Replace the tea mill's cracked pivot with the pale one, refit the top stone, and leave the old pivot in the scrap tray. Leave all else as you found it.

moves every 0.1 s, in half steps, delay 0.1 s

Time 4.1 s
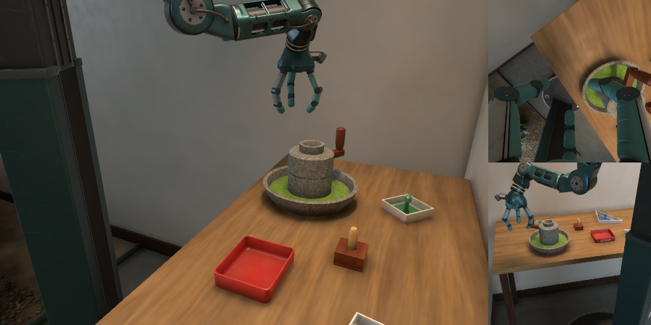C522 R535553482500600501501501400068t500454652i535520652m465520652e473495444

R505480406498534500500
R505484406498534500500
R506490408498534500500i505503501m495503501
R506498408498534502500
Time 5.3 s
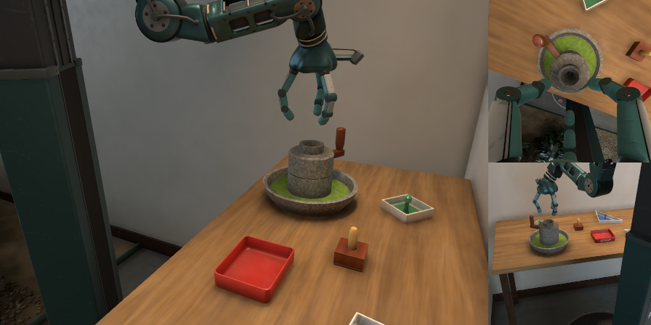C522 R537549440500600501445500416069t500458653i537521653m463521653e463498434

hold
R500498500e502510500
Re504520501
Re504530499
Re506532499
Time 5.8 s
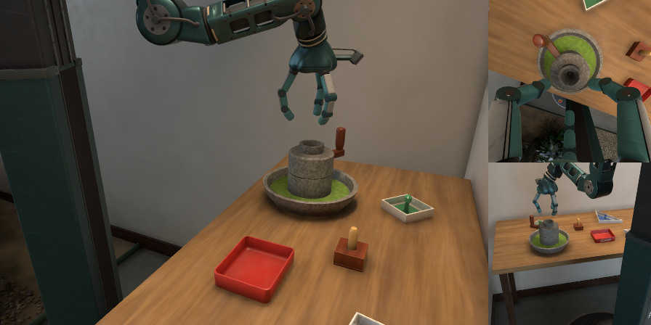C522 R537549440500600500445500416069t500458653i537521653m463521653e463500434

R502500500e506532499
R502500500e506526499
Re504520499
R500500500
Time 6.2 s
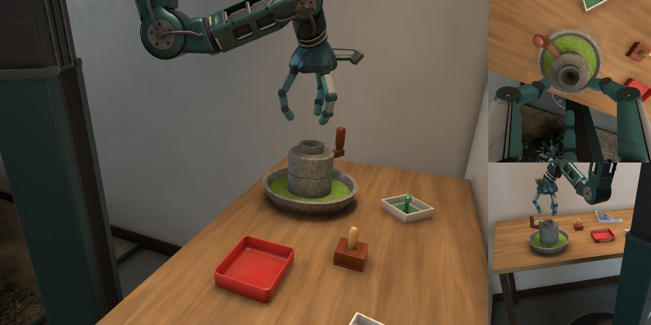C522 R537549440500600500445500416069t500458653i537521653m463521653e464507434

hold
hold
hold
R502510500
R506520499
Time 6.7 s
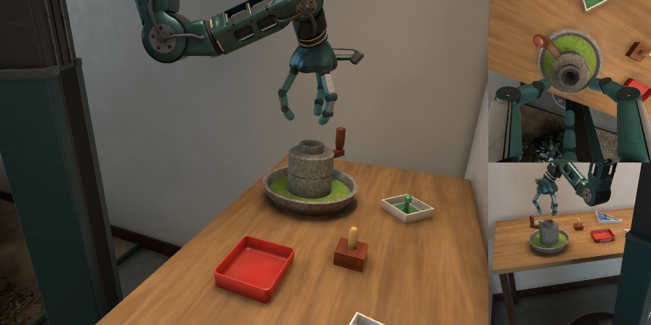C522 R537549440500600500445500416069t500458653i537521653m463521653e464508434

R508538499
R506554499
R502562500
R500560500t500503500i497498500m503498500
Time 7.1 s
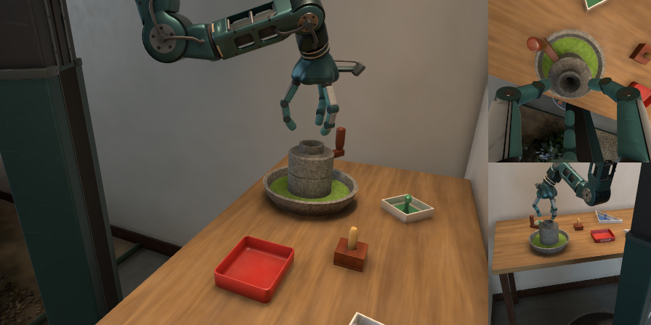C522 R539556440500600500445500416069t500458653i537521653m463521653e465508434

R500546500t500505500i495497500m505497500
R500530500t500505500
R500514500t500506500i495497500m505497500
Rt500506500i495497500m505497500
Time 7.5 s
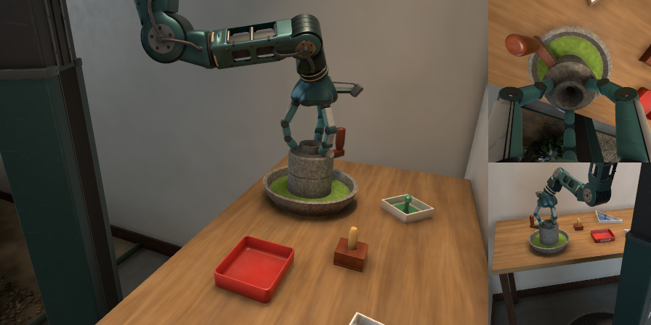C522 R539566440500600500445500416060t500462653i533519653m467519653e464508434

Rt500505500m505497500
Rt500500499i495497500m505497500
Ri499500500m505497500
Rt500515496i483490494m516491494
Rt500529489i468482483m531482483
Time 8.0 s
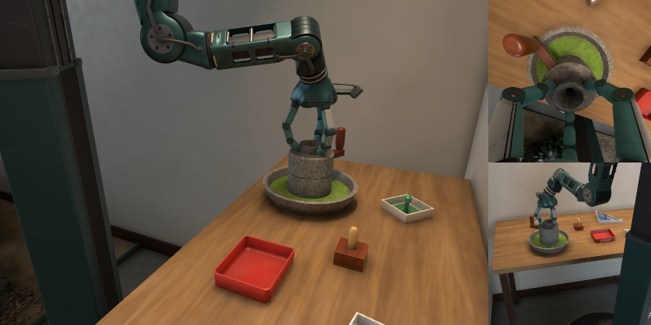C522 R539567440500600500445500416053t500464652i531518653m471517653e464508434

Rt500538482i457475471m541476471
Ri458476471
Rt500535482i459476472m540477472
R500498500
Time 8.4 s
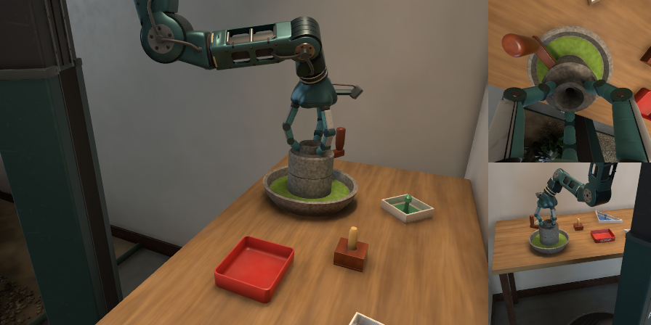C522 R539567440500600500445500416048t500467652i529517652m473515652e464508434

R500490500
R500478500
R502456500
R502436502
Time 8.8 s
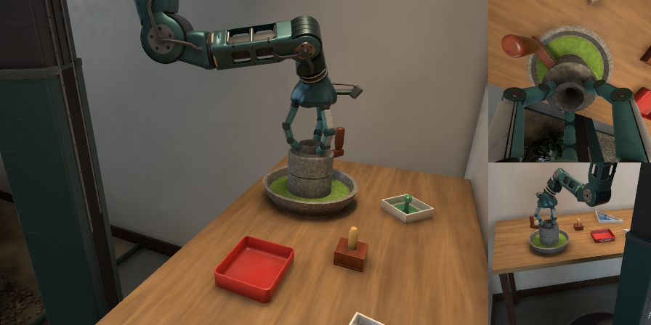C522 R539566440499600500445500416048t500467652i529517652m473515652e464508434

R501432508
R501434520
R507454548
R513476575
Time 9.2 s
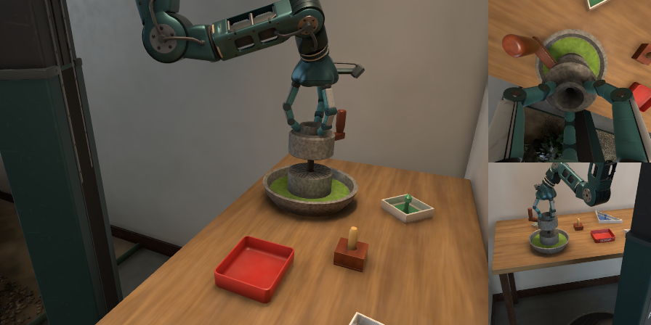C522 R539554442500600500445500416048t500468652i529517652m473515652e465508434

R514496591
R515502596
R513506595
R512512593
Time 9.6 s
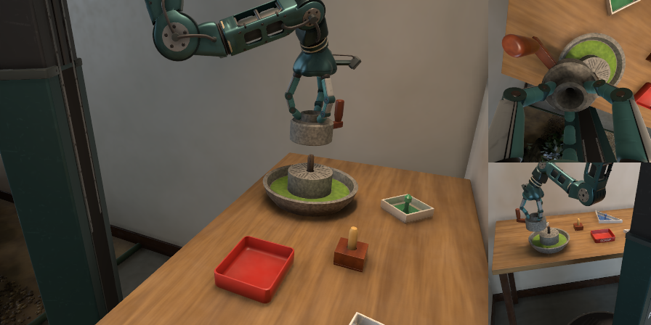C522 R542553460499600500445499416048t500467652i529517652m473515652e468507438

R513524587
R512538579
R508556564
R505572545
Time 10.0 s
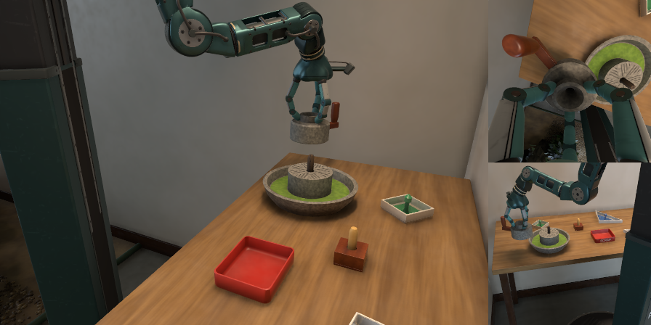C522 R545560479499600500445499416048t500467652i529517652m473515652e473505444

R503580523
R501576506
R500562498
R501546496
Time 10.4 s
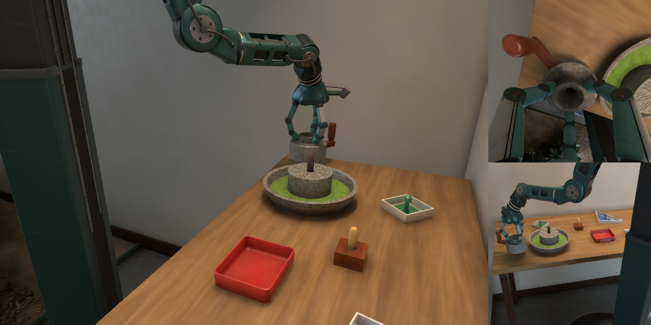C522 R546578486499600500445499416048t500468652i529517652m473515652e477504447

R502526498
R500516498500502498500t500527488i468480481m532481481
R498508500t500510497i488493496m512493496
R498506498t500499500i500500501m500500501
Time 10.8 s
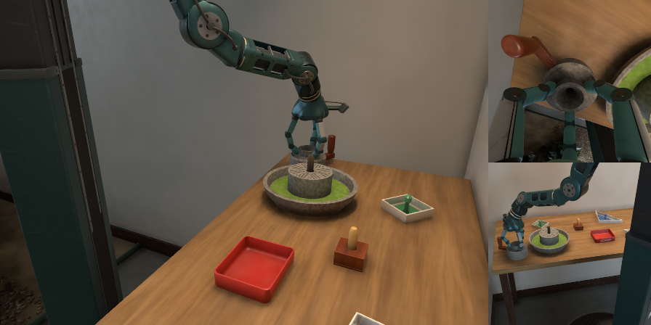C522 R546586486500600500445500417048t500468652i529517652m473516652e480502448

R498504498t500499500i501501500m499501500
R498502498t500498500i501501500m499501500
R496502497i501501500m499501500
Rt500495500i504503500m494503500
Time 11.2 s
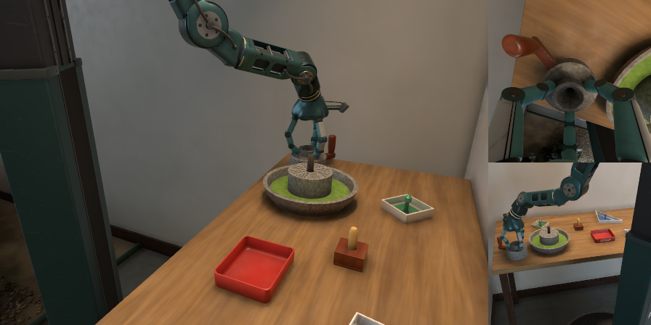C522 R546586486500600500445500417053t500465652i531518653m471517653e480502448

Rt500491500i508504500m490506500
Ri508505499m489506499
Rt500497500i507504499m491505499
Ri502501500m495503500
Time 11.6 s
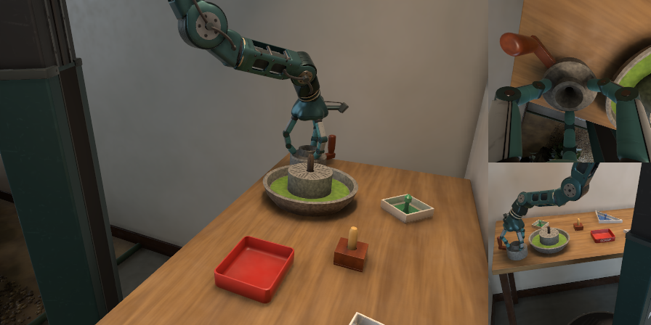C522 R546586485500600500445500417068t500457652i537521652m464521652e479502448

R502492500i499499500m501500500
R500480500i498499501m503498501
R498458498t500505500i496498500m505497500
R497432491t500510500i492495500m508495500
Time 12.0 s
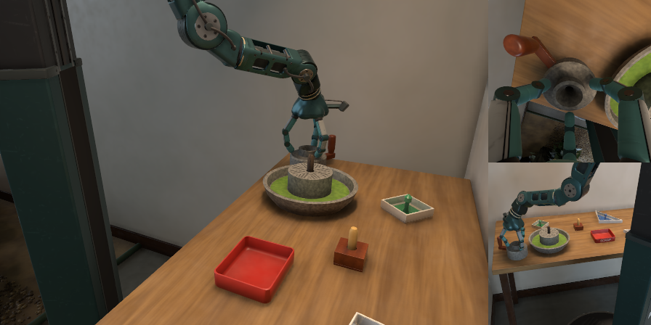C522 R546584485500600500445500417071t500457652i538522652m461523652e479503448

R496418471t500512500i490494500m510494500
R491422444t500511500i490494500m510494500
R486440419t500511500i490494500m510494500
R485462401t500504500i491495500m509495500
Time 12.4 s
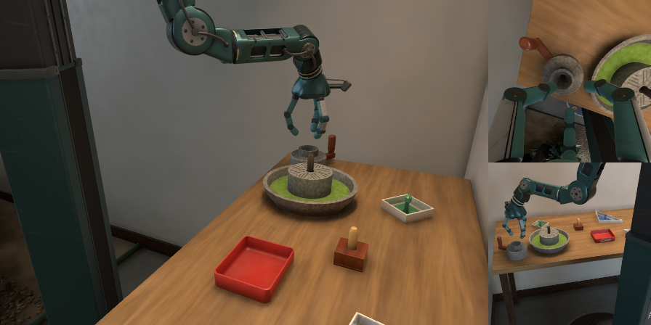C522 R545569479500600500445500417049t500469652i529517652m470517652e472505444

R484480392t500504500i496498500m504498500
R485490390t500502500i497498500m504498500
R484496394t500506498i494496497m506496497
R485504402t500501500i498499500m502499500
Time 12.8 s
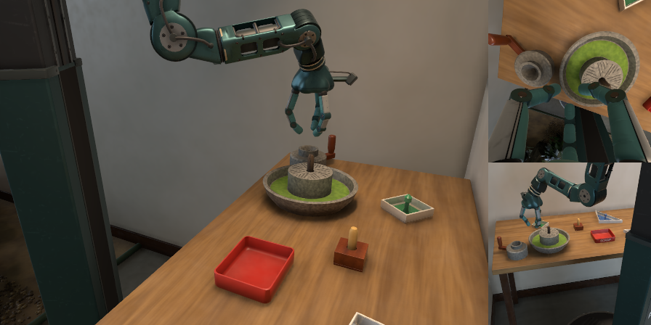C522 R541563457500600501445501417034t500475652i522513652m478513652e466507437

R487512425t500504499i494497498m506497498
R495516455t500509497i489494495m511493495
R497514479t500499501i502501501m499501501
R499508492
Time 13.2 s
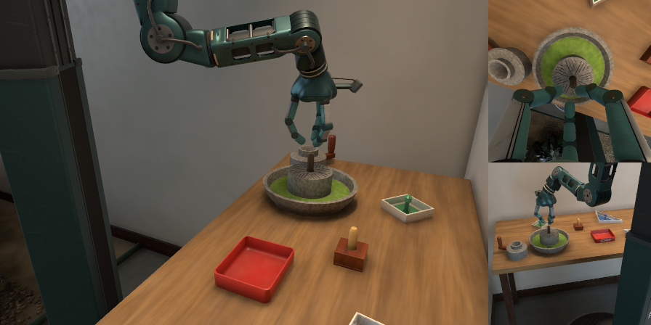C522 R539565441500600501445501417020t500481651i515509650m484509650e464508434

hold
hold
hold
R500510500
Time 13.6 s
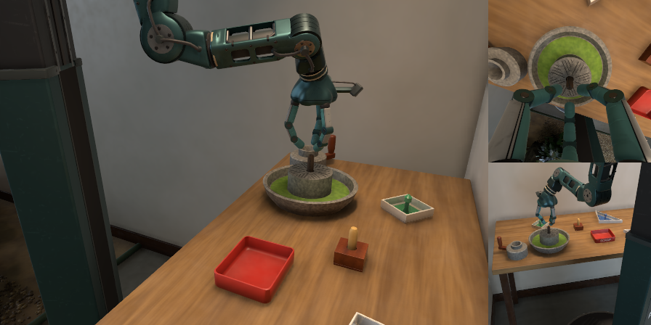C522 R539566440500600500445500417029t500477653i520511652m480511652e464508434

R502522500
R502540500
R502550498t500503500i498499500m502499500
R500544498t500505500i496498500m504498500
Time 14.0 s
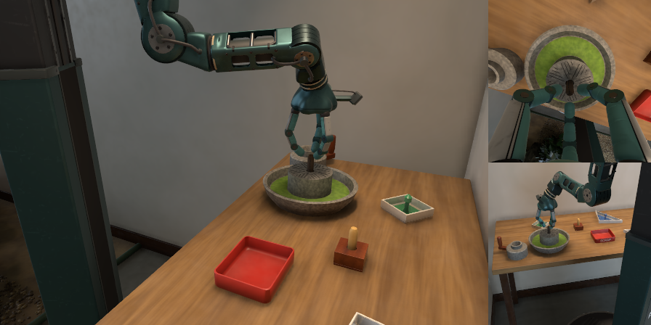C522 R539572440500600500445500417029t500477653i520512652m480511652e464508434

R500528498t500505500
R498514500t500505500i496498500m504498500
Rt500505500i496498500m504498500
Rt500505500i496498500m504498500
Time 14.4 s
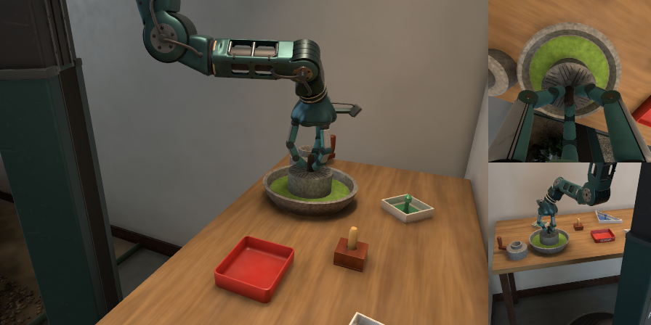C522 R539577440500600500445500417019t500483653i516509652m484509652e465508434

Rt500501500i496498500m504498500
Ri496498500m504498500
Ri496498500m504497500
Rt500508497i493496496m507496496
Rt500521489i478487484m522487484
